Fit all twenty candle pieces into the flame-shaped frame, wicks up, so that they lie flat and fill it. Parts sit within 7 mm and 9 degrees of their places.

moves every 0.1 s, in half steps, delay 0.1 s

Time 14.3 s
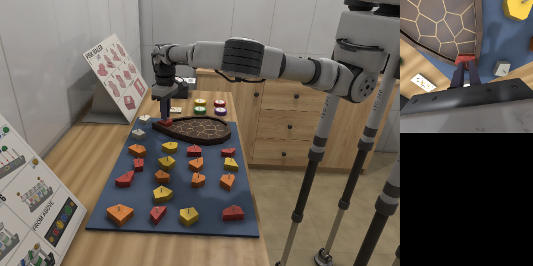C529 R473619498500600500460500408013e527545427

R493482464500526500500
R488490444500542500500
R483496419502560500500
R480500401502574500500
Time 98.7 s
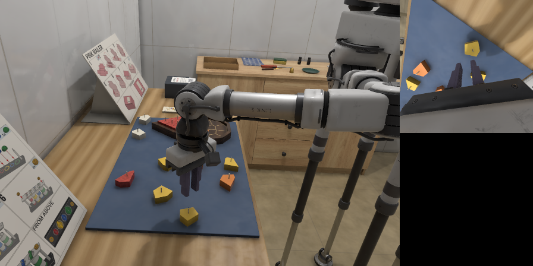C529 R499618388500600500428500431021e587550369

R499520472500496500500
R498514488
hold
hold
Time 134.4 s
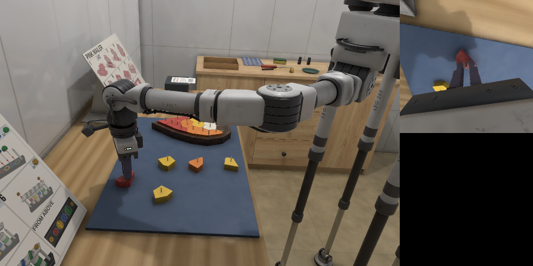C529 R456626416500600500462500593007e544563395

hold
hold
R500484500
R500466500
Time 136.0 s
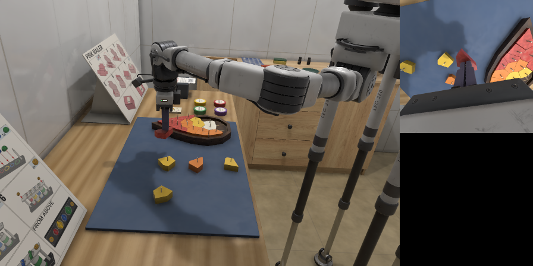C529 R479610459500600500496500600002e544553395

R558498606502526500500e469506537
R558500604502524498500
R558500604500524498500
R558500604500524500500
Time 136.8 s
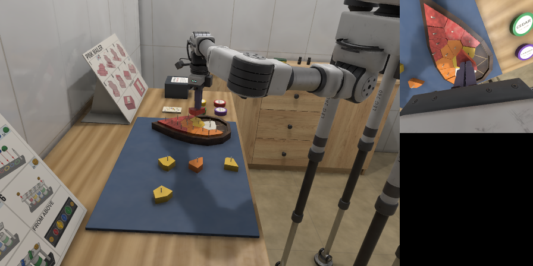C529 R504610504500600500533500595002e531552416

R524518543500510500500
R513522524
R504520510502502500500
R500514502
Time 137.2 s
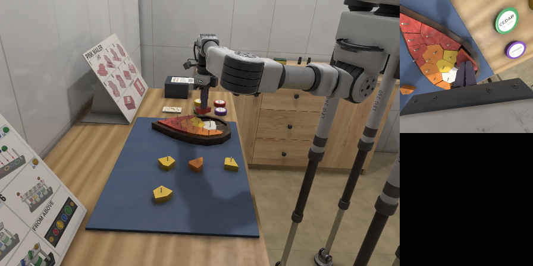C529 R509614512500600500539500592002e527553424

R500508500
R500504500
hold
hold
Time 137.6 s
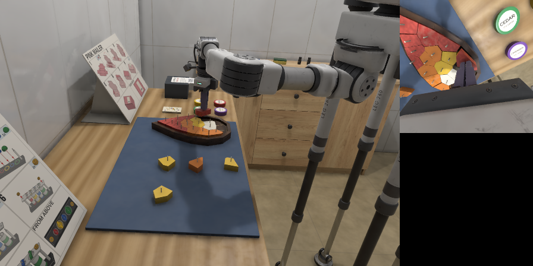C529 R508616513500600500539500592002e527555424

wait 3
R500504500
R498506498
R498512498500502500500
R500514500
R500512500
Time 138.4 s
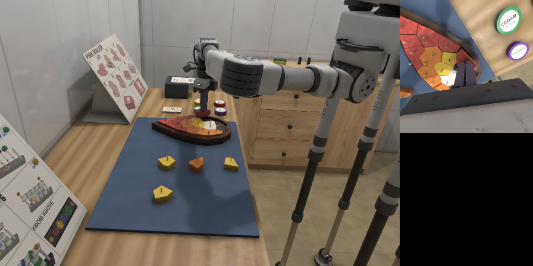C529 R508617512500600500539500592002e527555423

R500508498
R498512498
R498518500
R498518502
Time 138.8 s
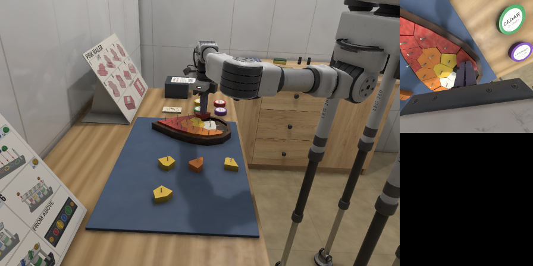C529 R508620512500600500540500592002e527557423

R500512502500500500511
R500506502
hold
hold
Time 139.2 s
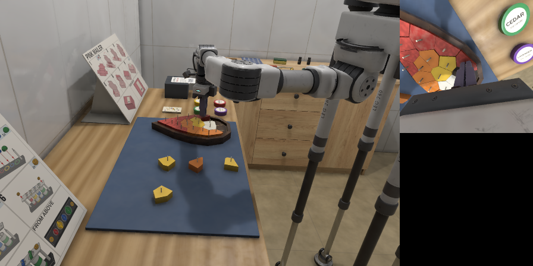C529 R508622512500600500540500592002e526558424

hold
hold
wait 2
R500484500
R500470498
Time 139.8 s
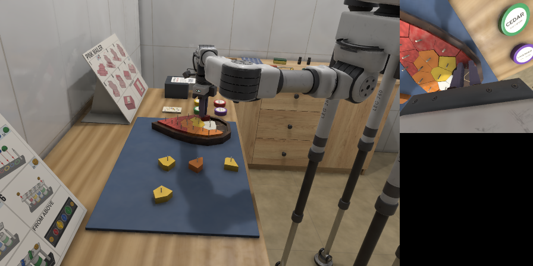C529 R508623513500600500540500592013e527558424

R502468490
R505474480498500500508
R512482460
R520490437
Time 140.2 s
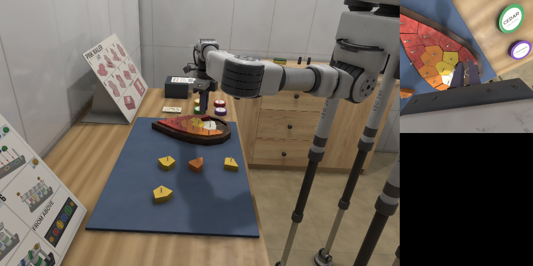C529 R508616510499600500540500592013e528555422

R527496409
R534498389502500498500
R538500380
R537500379
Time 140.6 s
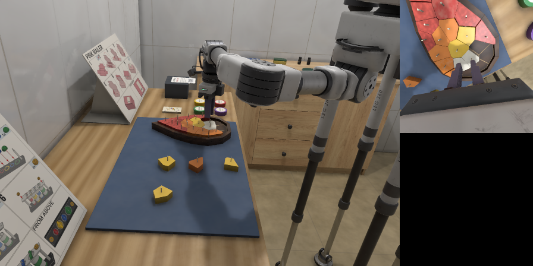C529 R514615492500600500540500592021e537554404

R535500379
R535502379
R537506379e615514418
R536510383
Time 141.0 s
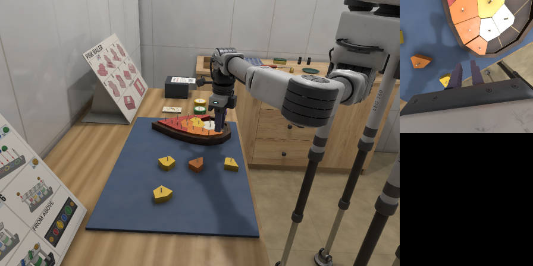C529 R522615466500600501540499592021e558554382

R530516401
R523522423498500500500
R514524449
R507522472
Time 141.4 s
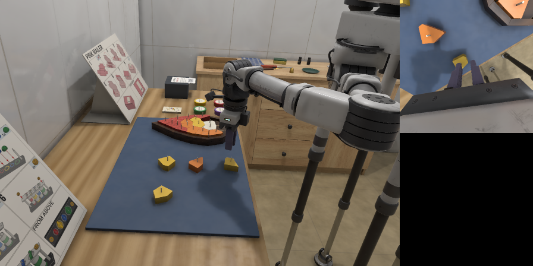C529 R529619444500600500540500592021e581558370

R504514490
R500506498
R500502500
hold
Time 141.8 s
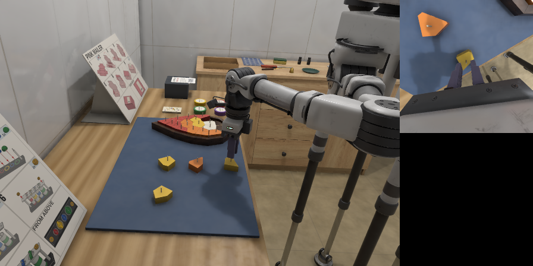C529 R530622440500600500540500592021e585559369

hold
hold
R500512500
R500524500
R500524500
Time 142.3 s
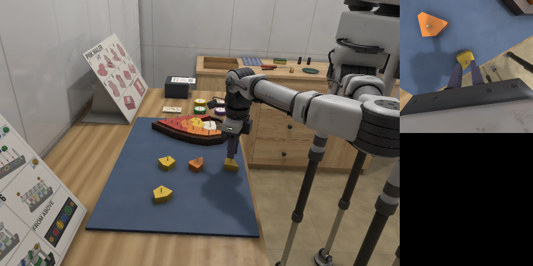C529 R530623440500600500540500592021e585560369

R500516500
R500508500
hold
hold
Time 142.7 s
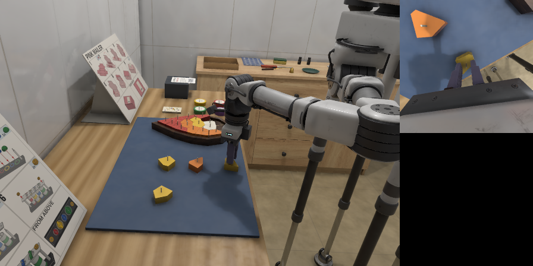C529 R530627440500600500540500592021e585561369

R500500500500500500479
hold
hold
hold
hold
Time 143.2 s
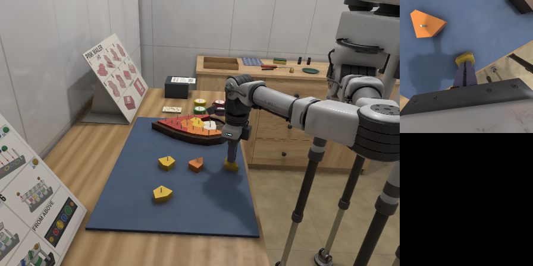C529 R530627440500600500540500592002e585562369

hold
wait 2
R500484500
R500466502500498500500
R498448508500492500500
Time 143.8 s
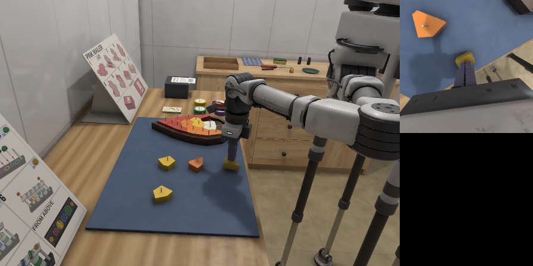C529 R530624440500600500539500592001e585561369

R497440516500484500500
R489446536500468500500
R482460559500450500500
R475476583500428498500
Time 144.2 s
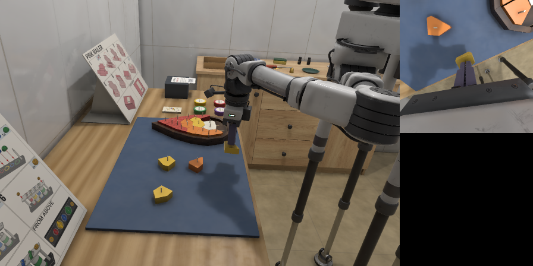C529 R528613446500600500522500598001e581554370

R472488601500410498500
R470494611500402500500
R470498613500400500500
R470500611500400500500
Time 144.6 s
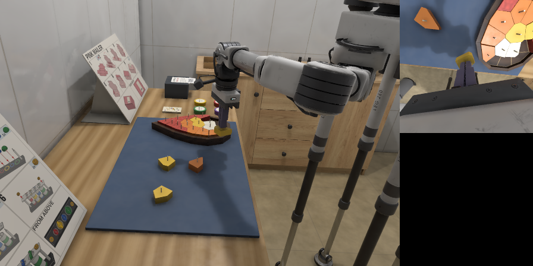C529 R522610468500600499458500591001e560547383

R468502611500400500500
R468500611500400500500
R470500609500402500500
R475506593500418500500
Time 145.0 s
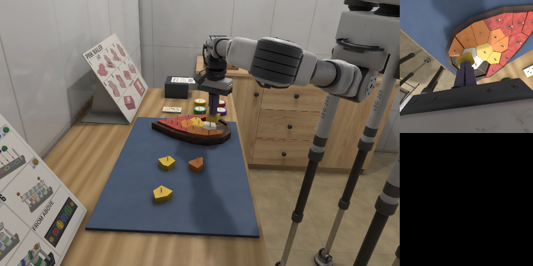C529 R515610492500600499408501539001e541541403

R481512571502436500500
R486518543502458502500
R491520524500476502500
R496520510500490500500
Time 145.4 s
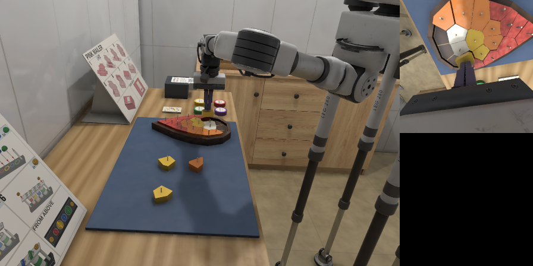C529 R511613506500600500400500498001e532539418

R500514504
R500510500
hold
hold
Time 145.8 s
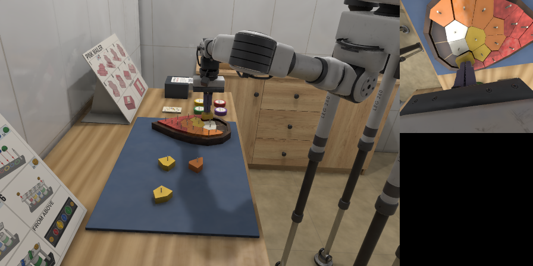C529 R511616507500600500400500495001e531541420

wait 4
R502502500
R502506500
R502514500
R502520500
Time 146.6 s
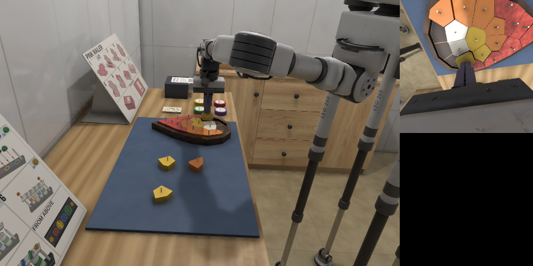C529 R511617507500600500400500495001e531541420

R500524500
R496522498
R496518498
R498510500
